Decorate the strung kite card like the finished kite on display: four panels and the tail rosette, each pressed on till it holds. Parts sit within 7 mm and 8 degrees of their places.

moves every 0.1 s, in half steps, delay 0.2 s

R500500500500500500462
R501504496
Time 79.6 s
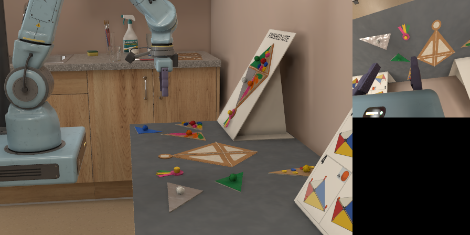C514 R490562580500600500489500599072e430457572

R501512487
R504526472
R505540458
R508554443
R510564432
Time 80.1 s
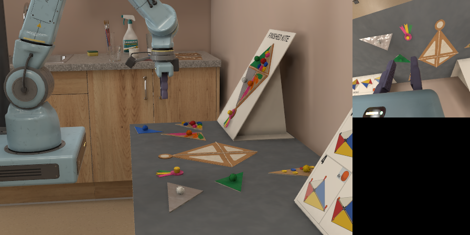C514 R491566576500600500489500599034e432457571

R509568428
R508570426
R508568426
R508568426498502498500
R511568428
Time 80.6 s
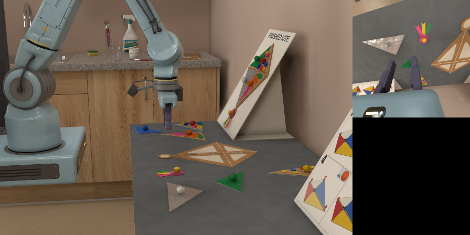C514 R493584558499600501489499599034e447464564

R509572430
R507568439
R505562450
R504548464
R503532479
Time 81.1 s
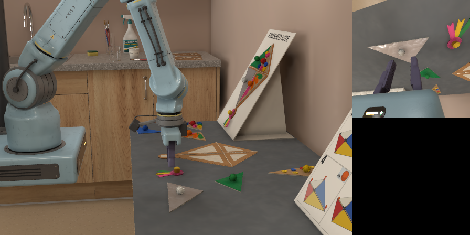C514 R496603539500600500490500599034e463476550

R502518489
hold
hold
R500498500
hold
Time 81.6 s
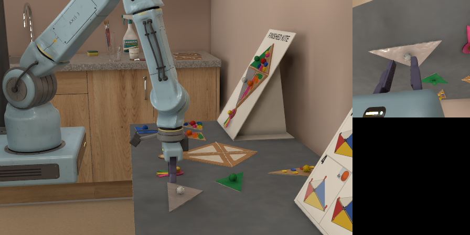C514 R496609535500600500490500599034e468482544

R502504500
R513518501
R521530503
R522536505
R517534502
R510528500
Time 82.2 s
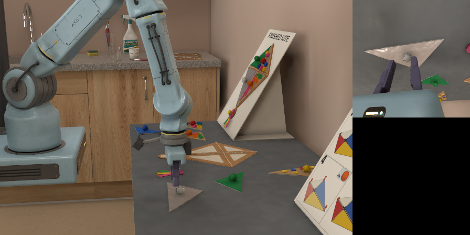C514 R499613535500600500490500599034e471485544

R504516499500500500466
R501506496
R501502494
hold
hold
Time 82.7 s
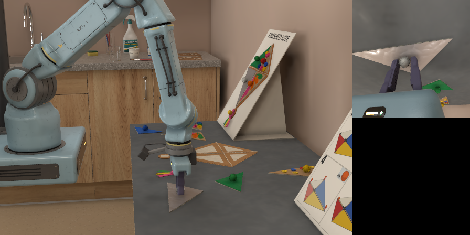C514 R501618535500600500489500599020e476491543

hold
R500484500
R500466502
R503458512502504500500
R506458527502508500500
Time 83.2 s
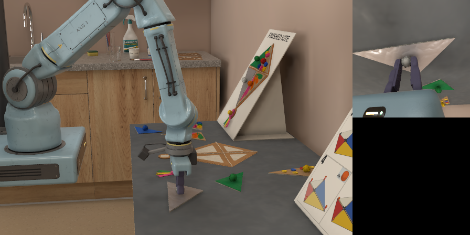C514 R501617535500600500490500599019e475490543

R513466550500514500500
R518476574500518500500
R523486593500524500500
R526492607500528500500
R529496612500528500500
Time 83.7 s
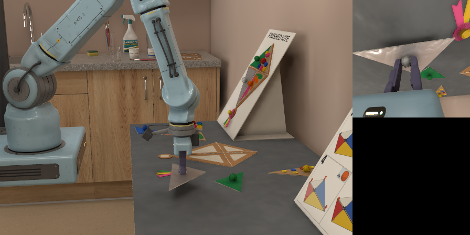C514 R504608545500600500499500600019e471482553

R527500611500528500500
R526500609500528500500
R527500611502530500500
R527500611502530500500
R526500609500528500500
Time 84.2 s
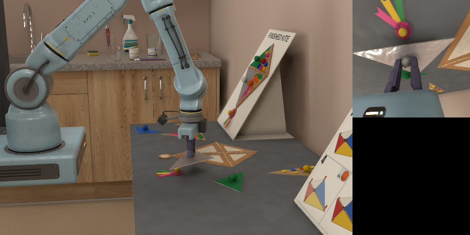C514 R511606575500600500526500596019e473483578

R527500613500528500500
R526500609500528500500
R526502607502528500500
R523506605502526500500
R519512588500522500500
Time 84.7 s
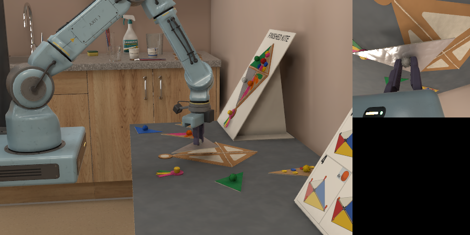C514 R518606605500600500552500585019e471489602

R516516570500518500500
R512516544502512500500
R508512525502508500500
R503506512
hold
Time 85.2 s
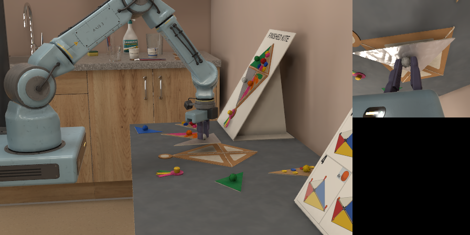C514 R523610626500600500568500574019e470498617

hold
hold
R502516498498500500500
R501532496
R500534498
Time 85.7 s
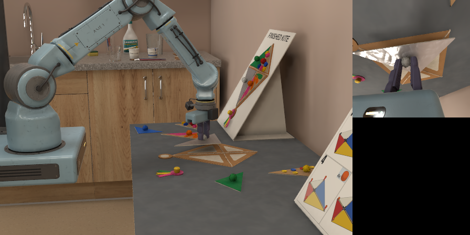C514 R523611628500600501569500573019e470499618

R500524498
R500516500500500498500
R500514500
R498512500
R500514500
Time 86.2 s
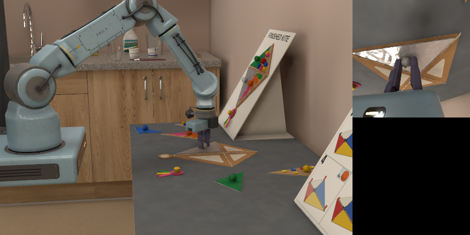C514 R523618627500600500569500572019e473503619

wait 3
R500506502
R500502502500500500515
hold
R500500500
hold
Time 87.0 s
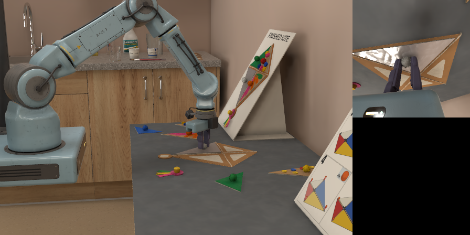C514 R523618627500600499569501572022e473504620

R502496500
R503480503
R504462507502500500493
R502452516
R500454527500502502500
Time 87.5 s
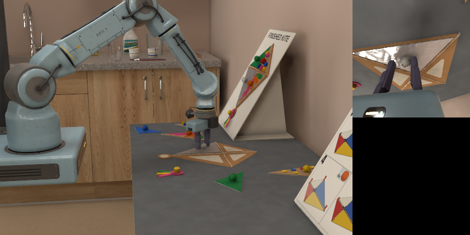C514 R524616628500600499569500572034e472503619

R496462554503506503500
R491472580505508505500
R489484599508508507500
R490494611508508508500
R489500615508510508500
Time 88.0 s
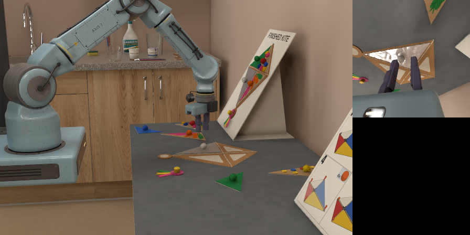C514 R523605639498600502572500570027e466499623

R487502616510510506500
R487500616510510506500
R489500615510508506500
R489502617510508506500
R489502615510510506500
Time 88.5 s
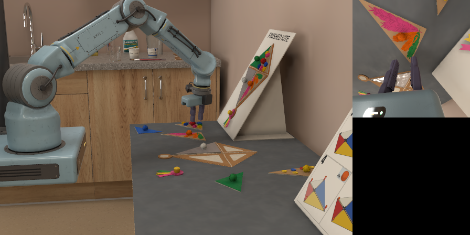C514 R520604670492599510578500563027e464509634

R490504611510510506500
R490506605510508506500
R492512592509508504500
R493516571507506503500
R498514548504504501500
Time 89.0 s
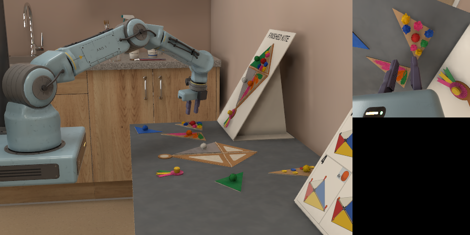C514 R517605701487597519583501556027e464528644

R501512531504502501500
R499506515
hold
hold
hold
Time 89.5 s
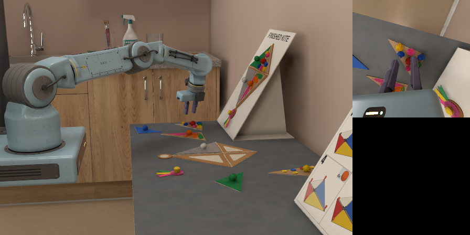C514 R516608714486596523585500553027e466544646

R506518490
R512536481
R514542479
R511538483
R506530489
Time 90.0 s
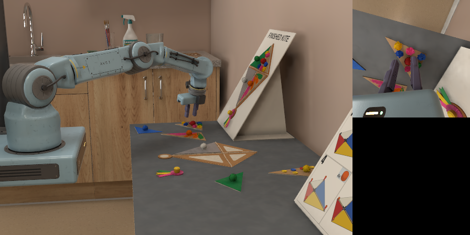C514 R517612712486596523585500553027e467545645

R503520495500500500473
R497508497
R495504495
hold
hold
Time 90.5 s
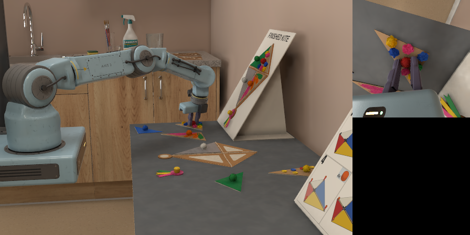C514 R518619709486596523585500553020e468547644

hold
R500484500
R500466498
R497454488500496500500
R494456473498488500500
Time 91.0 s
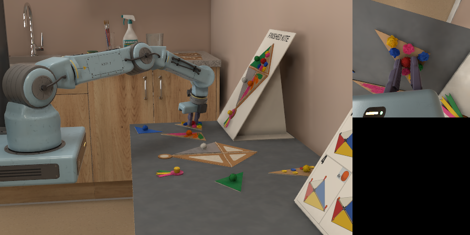C514 R518618708486596523585500553019e467544645

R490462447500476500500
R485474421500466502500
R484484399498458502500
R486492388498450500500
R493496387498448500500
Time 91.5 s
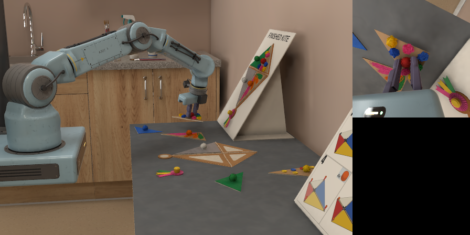C514 R515608697482596521575500566021e466525641

R502500389498448500500
R509502392498448502500
R515500390498448500500
R523500392498448500500
R530500395498448500500
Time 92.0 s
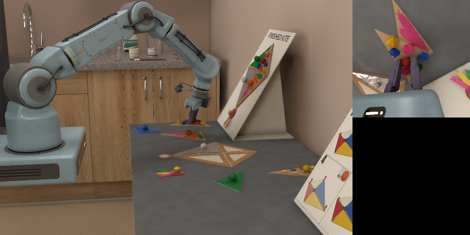C514 R514606670475596511540500592019e471510627

R539500397498448500500
R543500398500448500500e527500457
R550500401500448500500
R557500405498450500500
R565502406498450500500
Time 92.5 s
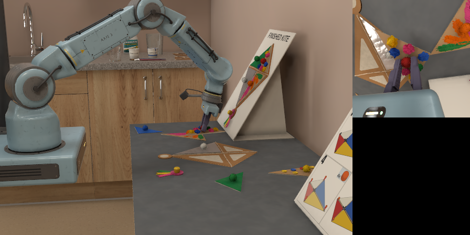C514 R523606639473596496486500599019e479507613

R565508414500452500500
R560514427500458500500
R550516446500468500500
R535516464500478498500
R522512477500486498500
